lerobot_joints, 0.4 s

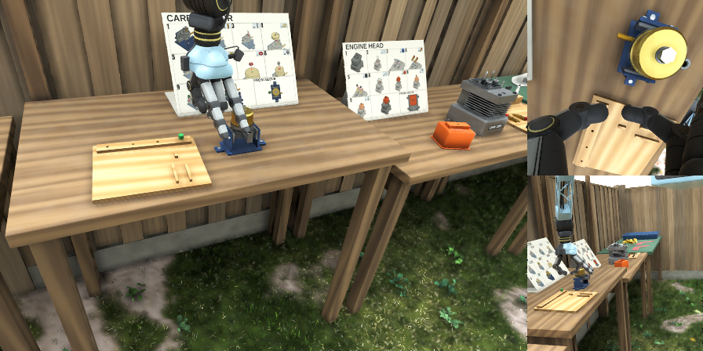R joints 10 79 -23 70 38 38 114, 785 -309 97, 1 0 -100, -94 -34 -1, 17, tips 0 -21 158, 30 123 159, 0 19 161, -30 125 157. Torso joints 903. Camera -36 -156 503, 76 -30 -58, -31 -95 9
{"j1.pos": 10.1, "j2.pos": 79.5, "j3.pos": -22.7, "j4.pos": 69.6, "j5.pos": 38.4, "j6.pos": 38.0, "j7.pos": 114.1, "grip.pos": 11, "thumb_x.pos": 0.0, "thumb_y.pos": -21.4, "thumb_z.pos": 158.1, "index_x.pos": 30.3, "index_y.pos": 122.7, "index_z.pos": 158.9, "middle_x.pos": 0.0, "middle_y.pos": 19.0, "middle_z.pos": 160.5, "ring_x.pos": -30.3, "ring_y.pos": 125.0, "ring_z.pos": 156.6, "t1.pos": 902.9}

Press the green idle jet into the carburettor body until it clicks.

{"j1.pos": 7.0, "j2.pos": 82.1, "j3.pos": -19.9, "j4.pos": 68.4, "j5.pos": 35.9, "j6.pos": 35.3, "j7.pos": 107.8, "grip.pos": 11, "thumb_x.pos": 0.0, "thumb_y.pos": -21.6, "thumb_z.pos": 158.1, "index_x.pos": 30.3, "index_y.pos": 125.0, "index_z.pos": 156.9, "middle_x.pos": 0.0, "middle_y.pos": 19.4, "middle_z.pos": 160.6, "ring_x.pos": -30.3, "ring_y.pos": 125.6, "ring_z.pos": 156.5, "t1.pos": 903.0}
